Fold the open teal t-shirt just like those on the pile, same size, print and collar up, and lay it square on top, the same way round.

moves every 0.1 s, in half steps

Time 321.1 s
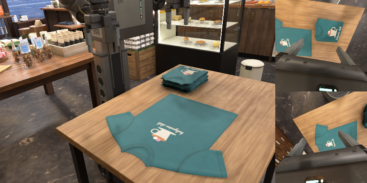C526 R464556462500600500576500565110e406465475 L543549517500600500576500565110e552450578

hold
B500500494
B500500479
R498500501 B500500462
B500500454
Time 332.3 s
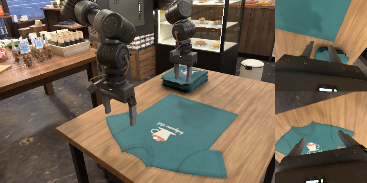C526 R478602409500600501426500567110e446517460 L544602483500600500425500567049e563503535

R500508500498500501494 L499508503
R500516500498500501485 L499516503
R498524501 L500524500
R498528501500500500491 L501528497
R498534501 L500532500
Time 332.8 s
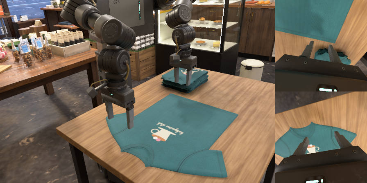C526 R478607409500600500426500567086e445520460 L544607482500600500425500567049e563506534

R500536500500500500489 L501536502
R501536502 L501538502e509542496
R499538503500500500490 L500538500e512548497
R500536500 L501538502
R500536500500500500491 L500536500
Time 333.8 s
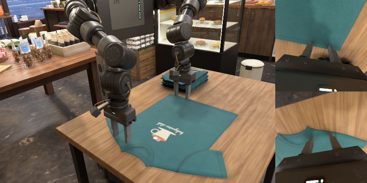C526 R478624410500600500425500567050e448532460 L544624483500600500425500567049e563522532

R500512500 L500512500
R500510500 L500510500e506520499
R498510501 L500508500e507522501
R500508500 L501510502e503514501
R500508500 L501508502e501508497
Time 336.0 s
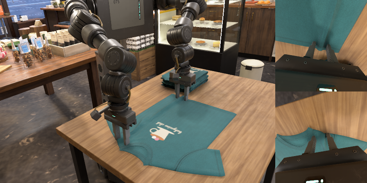C526 R478627409500600500425500567035e449534461 L544626483500600500426500567035e564526533

hold
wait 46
R498502501500500500495 L500504500500500500495
hold
hold
R500504500
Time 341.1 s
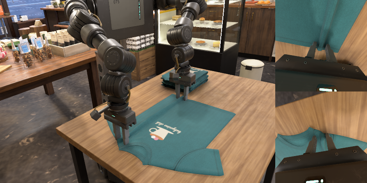C526 R478627410500600500425500567030e448534461 L544626483500600499426501567030e564526533

hold
hold
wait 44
R500502500502500499495 L502504499503500501494
hold
L501504502500500500500
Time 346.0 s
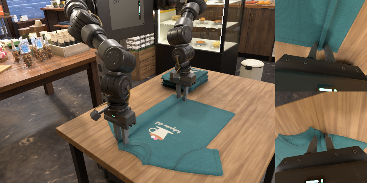C526 R478627410501600500425500567025e449534461 L544626483500600500426500567025e564526532

hold
L501504502
hold
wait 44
R500504500501500502495 L500504500500500500496
hold
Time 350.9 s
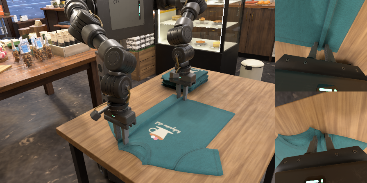C526 R478627410500600500425500567021e449534461 L544626483500600499426500567021e564526533

R500502500500500500495
R498504501500500500497 L501504502502500499497
hold
hold
hold
hold
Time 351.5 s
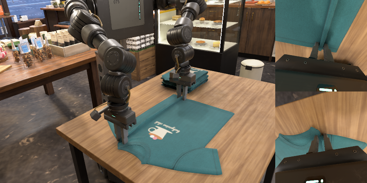C526 R478627410500600500425500567018e449534461 L544626483500600500426500567018e564526533

R500504500500500500497 L500504500500500500497
hold
hold
hold
R500504500501500502492 L500504500500500500492
R500504500501500502492 L500504500500500500492
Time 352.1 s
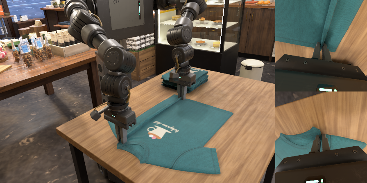C526 R478627410500600500425500567005e449534461 L544626483500600500426500567005e564526533

R498504501500500500495
hold
hold
hold
hold
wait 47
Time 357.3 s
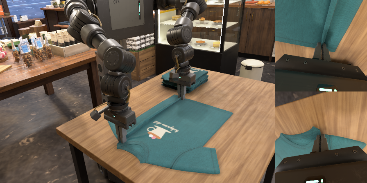C526 R478627410501600500425501567003e448534461 L544626483500600500426500567005e564526533

R501494497 L504496498
R500484496500500500500 L505486496499500498500
R502474495497500499500 L507476495499498498495
R502470495497500497500 L505468496497498497500
R504464494496500495500 L504464494497500497500
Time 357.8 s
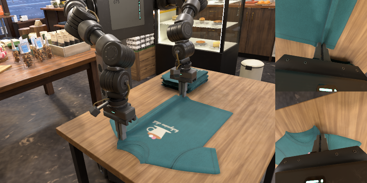C526 R478622408502600498425502566003e446531460 L545621482502600498425503566003e564522533

R504462494 L504464494497502497500
R503460492497500497500 L505462491497500497500
R506458493496500495500 L505460491498500494500
R506456493 L507456491498500494500
R503454492496502495500 L505454491496500495500
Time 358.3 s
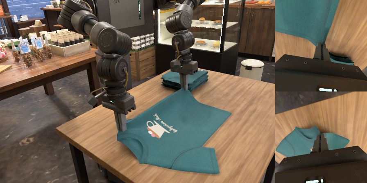C526 R479611406505600495425507566003e442523459 L546611479505600495426507566003e564515533

R505454491496500495500 L508454492496500495500
R507452491496500495500 L509454492496500495500
R505454491496500495500 L507454491496500495500
R505452491496500495500 L507454491496500495500
R505454491496500495500 L508454492496500495500
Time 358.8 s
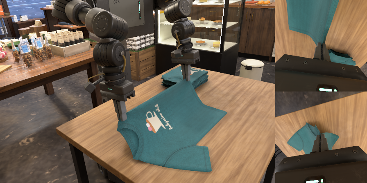C526 R481600404509599492426512566003e438516458 L548600477509599492426512566003e564507535

R505454491496500495500 L508454492496500495500
R506456493e491468504 L508456492496500495500
R505456491497500497500 L507456491
R504458494496500495500 L505458491498500494500
R504462494 L506460493496500495500
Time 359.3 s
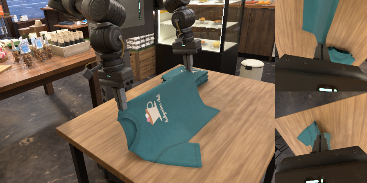C526 R482588402513598488426517565003e436509459 L550588475513598489426517565003e563500536

R501464493497502497500 L504466494496500495500
R504468494497500497500 L506468493
R504472494497500497500 L507472495498500496500
R505476496498500496500 L505476496
R501484497 L501486497
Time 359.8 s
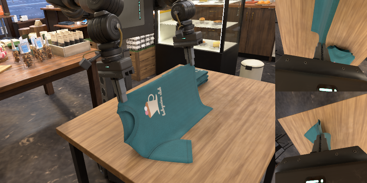C526 R483581401515598486427521565003e435505460 L551581473515598487427520565003e561495537

hold
hold
hold
hold
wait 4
R495508504497500499500 L497506503
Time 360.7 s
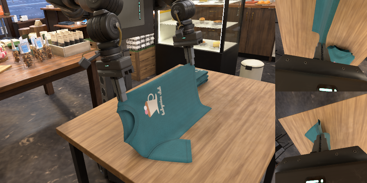C526 R483581401516598487427521565003e435505460 L551581473515598487427520565003e561494537

R491516508 L492514508497500499500
R486520513 L489520509
R486522513498500496500 L487522510
R484524513 L488524512499500498500
R482526514497500497500 L486526513
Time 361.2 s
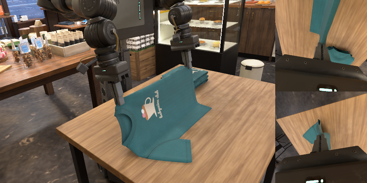C526 R480586404517597485427523565003e426507458 L548586475516598486427522565003e562497537

R481526517497500497500 L484526513498500496500
R479528518497500497500 L483528516
R476530519498500496500 L481530517497502497500
R476530519498500496500 L481530517
R476532521497500497500 L479532518497500499500
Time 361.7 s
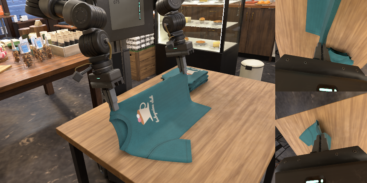C526 R475593407519597483428526564003e415511457 L544592479518597484428524565003e563500536

R476532521496500495500 L479532518
R474532522496500495500 L477530518498500496500
R473530523 L476530519
R471530523497500497500e457512505 L474532522498500496500
R471530523496500495500e453514507 L477532523
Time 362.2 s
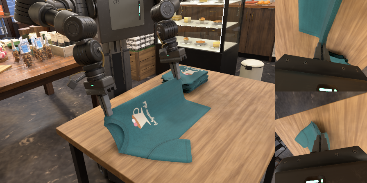C526 R469601413522595480429530563003e403515458 L538601483520596483428526564003e561505534

R472532525496500495500e456514508 L475530524497500497500
R472530525498500494500e454520509 L473530523
R470530526498500494500e458520509 L473528523497500497500
R471528523496500495500 L474528522
R472528525 L473528524498500496500
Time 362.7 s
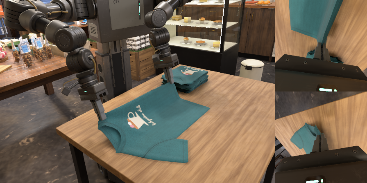C526 R461609420526594477430535562003e392520461 L531609489522596480429530564003e558510532

R472526525497500497500 L473526524
R472524525496500495500 L473524523498500496500
R469524524496500495500 L473526523
R471524523496500495500 L473524523497500497500
R473524523 L474522522e473512492
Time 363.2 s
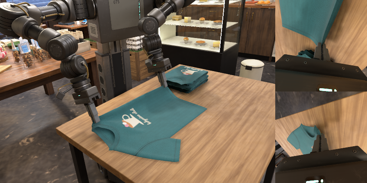C526 R454615425529592474431539561003e382524464 L525615494524595479429532563003e552515530

R475520524498500496500 L475522524
R475520524498500496500 L476520521499500498500
R474518522497500497500 L476518521
R474516520497500497500 L476516521499500498500
R476516519 L478516520
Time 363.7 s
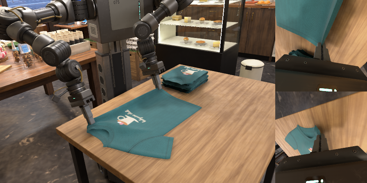C526 R447621431531591472432542560003e373528468 L518621500525594478430533563003e547518528

R477514518 L479514518
R480512519 L479512518
R481510517 L479510518
R482510514 L481510517
R484508513 L487508514
